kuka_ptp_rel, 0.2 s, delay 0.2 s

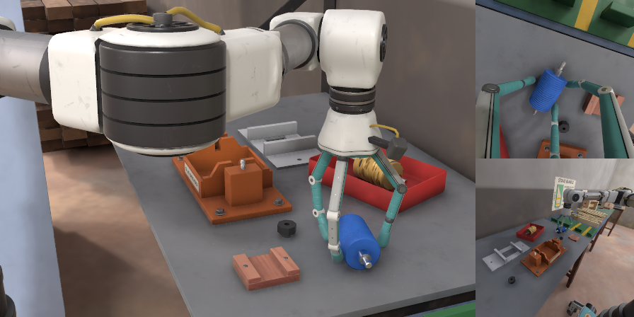R joints 101 53 -98 112 90 -85 -114, 587 -242 826, 0 0 -100, -99 12 0, 67, tips 0 -54 200, 29 16 200, -29 17 200. Torso joints 252. Camera 270 -1012 1297, 19 90 -38, 98 -21 -2

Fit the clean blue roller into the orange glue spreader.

GRIP(67.5)
